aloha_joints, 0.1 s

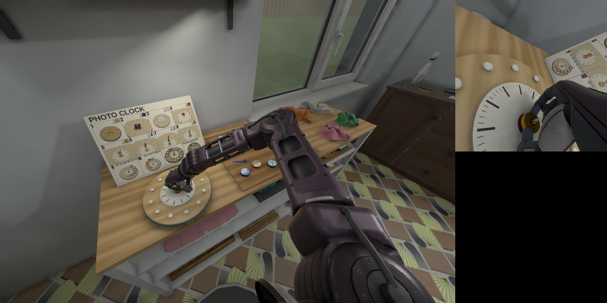R joints 92 35 -120 99 64 -26 33, 522 -41 34, 2 2 -100, 66 75 3, 12, tips 13 23 90, 14 56 92, 5 38 52, -8 36 47, -18 35 43. Torso joints 606. Base. Camera 124 -43 554, 64 -37 -67, -50 -87 0
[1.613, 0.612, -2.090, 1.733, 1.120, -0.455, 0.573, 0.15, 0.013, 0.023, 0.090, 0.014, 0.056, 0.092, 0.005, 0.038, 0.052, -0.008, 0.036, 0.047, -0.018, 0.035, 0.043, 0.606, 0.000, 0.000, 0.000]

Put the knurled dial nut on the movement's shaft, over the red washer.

[1.473, 0.633, -1.900, 1.847, 0.729, -0.829, 1.141, 0.00, 0.015, 0.033, 0.085, 0.017, 0.042, 0.086, 0.005, 0.038, 0.052, -0.009, 0.036, 0.047, -0.018, 0.035, 0.043, 0.606, 0.000, 0.000, 0.000]
